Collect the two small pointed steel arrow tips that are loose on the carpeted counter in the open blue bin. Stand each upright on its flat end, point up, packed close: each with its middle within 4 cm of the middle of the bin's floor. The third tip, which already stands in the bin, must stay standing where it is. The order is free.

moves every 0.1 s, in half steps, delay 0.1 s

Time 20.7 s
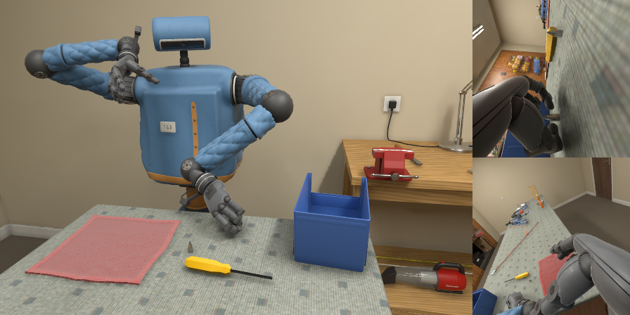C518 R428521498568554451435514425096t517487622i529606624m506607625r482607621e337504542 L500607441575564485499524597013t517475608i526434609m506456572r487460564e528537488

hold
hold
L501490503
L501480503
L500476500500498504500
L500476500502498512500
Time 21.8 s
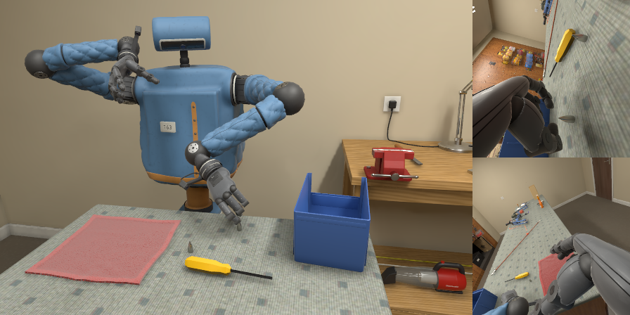C518 R428521498568554451435514425096t517487622i529606624m506607625r482607621e337504542 L500600441560579489490521597013t517474608i526433609m506456575r487460566e537532490

L505476502500494535500
L505478504500494535500
L505478504500494535500
L504478506498494534500
L502480505498494534500
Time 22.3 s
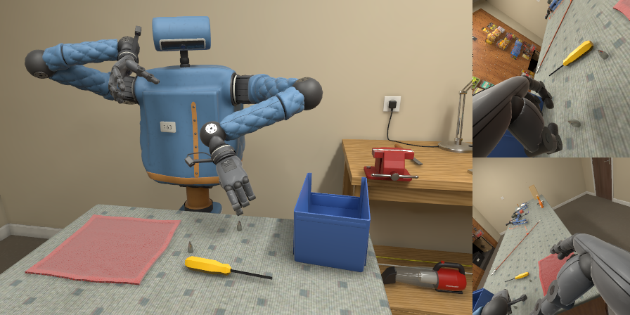C518 R428521498568554451435514425096t517487622i529606624m506607625r482607621e337504542 L500595441531595493479514597013t517474608i526433609m506456575r487460566e551530496

L501482507497496531500
L501486507497496527500
L501490507498496519500
L499492506499498513500
hold
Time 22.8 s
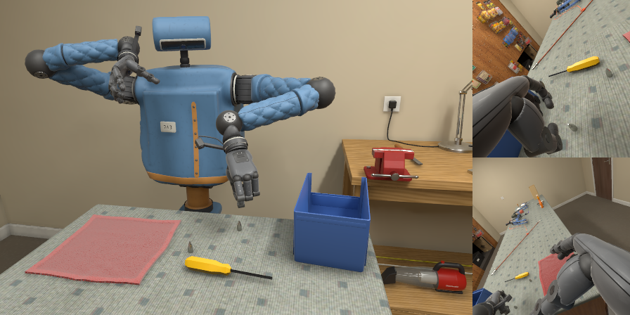C518 R428521498568555451435514425096t517487622i529606624m506607625r482607621e337505542 L500591443505600492471509595013t517474608i526433609m506456575r487460566e561531503

hold
L499498502500500500500
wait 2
Lt500502503i500496505m500500504
Lt499512512i501484514m500495522
Lt499527515i502470515m500471543
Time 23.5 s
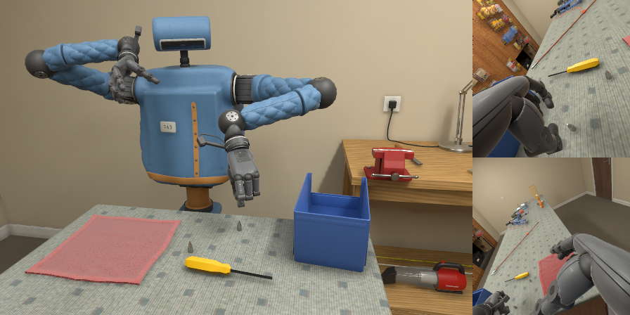C518 R428521498568555451435514425096t517487622i529606624m506607625r482607621e337504542 L500591443503600492471509595015t517476610i526430612m506457577r487460566e562531504

Lt500534510i503470508m500448543
Lt501526503i502478500m500447527
Lm500461508
Lt500505499m500481501
Li500498500
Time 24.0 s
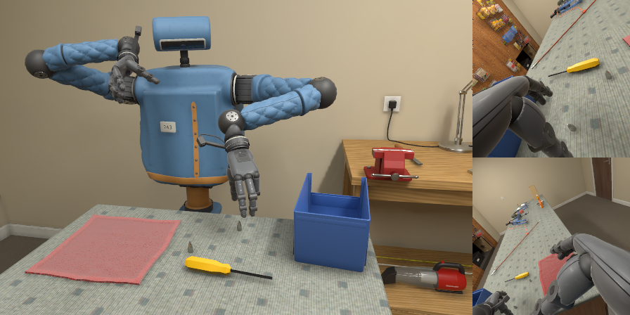C518 R428521498568555451435514425096t517487622i529606624m506607625r482607621e337504542 L500591443503600492471509595096t517511622i529395623m506398625r487460566e562531504

Lt500492502i499507502m500503500
Lt500489502i499514502m500511500
Lt500490501i499515501
Lt500490500i499511500m500511500
Lt500490500i499510500m500511500
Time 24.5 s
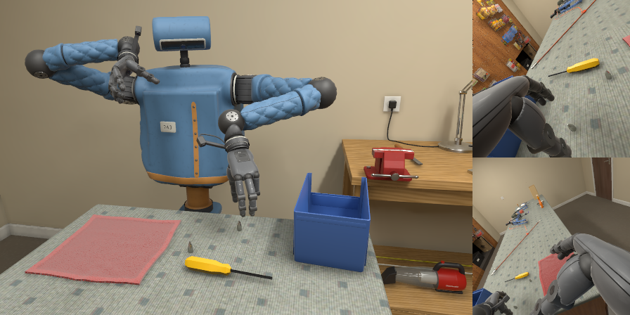C518 R428521498568555451435514425096t517487622i529606624m506607625r482607621e337504542 L500591443503600492471509595079t517502624i528409625m506404625r487460566e562531504

Lt500489500i499511500m500511500
Lt500488500i499510500m500512500
Lt500489500i499509500m500512500
Lt500491500m500505500
Lt500498500m500506500
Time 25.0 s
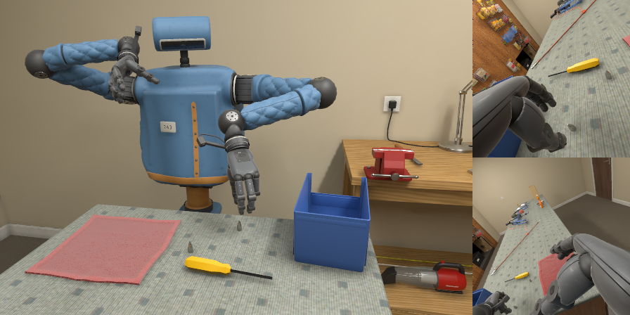C518 R428521498568555451435514425096t517487622i529606624m506607625r482607621e337504542 L500591443503600492471509595046t517485624i526423625m506421625r487460566e562531504

Lt500498500
Li500502499m500503499
Lt500494499i500504499m500504499r500500498
Lt500498500i500500499m500500499r500500501
Li500498500m500499500r500500501
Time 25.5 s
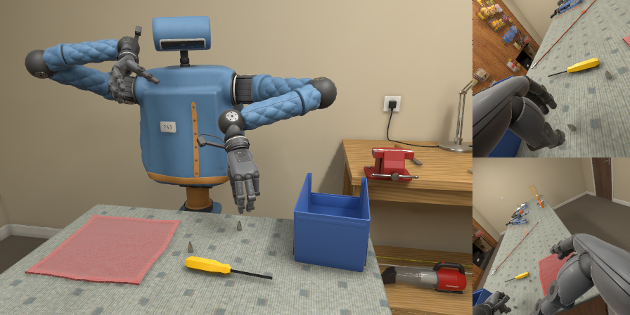C518 R428521498568555451435514425096t517487622i529606624m506607625r482607621e337504542 L500591443503600492471509595037t517481624i526427624m506427624r487460566e562531504

Lr500500501
Lt500501500
Lt500497499i500502500m500502500
L498504504t500494499i500504500m500505500
L497514501t500495500
L494524499i500504500m500505500
